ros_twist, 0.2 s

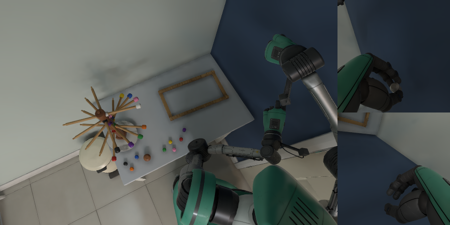R 577 58 546, 68 -59 -43, 38 79 -48, 14, tips 15 32 125, 24 61 125, 6 61 125, -10 40 66, -22 39 59. L 504 -48 292, 72 -25 -64, -69 -28 -67, 11, tips 16 -33 124, 24 -59 125, 6 -60 125, -10 -43 56, -22 -42 51. Base. Camera 89 301 1079, 32 11 -94, 29 -96 -1

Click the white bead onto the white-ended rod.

right_twist: {linear: {x: 0.000, y: 0.000, z: 0.000}, angular: {x: 0.00, y: 0.00, z: 0.00}}
right_gripper: {position: 0.014}
right_thumb: {thumb_x: 0.000, thumb_y: 0.000, thumb_z: 0.000}
right_index: {index_x: 0.000, index_y: 0.000, index_z: 0.000}
right_middle: {middle_x: 0.000, middle_y: 0.000, middle_z: 0.000}
right_ring: {ring_x: 0.000, ring_y: 0.000, ring_z: 0.000}
right_little: {little_x: 0.000, little_y: 0.000, little_z: 0.000}
left_twist: {linear: {x: 0.000, y: 0.000, z: 0.000}, angular: {x: 0.00, y: 0.00, z: 0.00}}
left_gripper: {position: 0.000}
left_thumb: {thumb_x: -0.002, thumb_y: -0.011, thumb_z: -0.006}
left_index: {index_x: -0.002, index_y: 0.006, index_z: -0.001}
left_middle: {middle_x: 0.000, middle_y: 0.006, middle_z: -0.002}
left_ring: {ring_x: 0.000, ring_y: 0.000, ring_z: 0.000}
left_little: {little_x: 0.000, little_y: 0.000, little_z: 0.000}
cmd_vel: {linear: {x: -0.005, y: 0.025}, angular: {z: 0.24}}
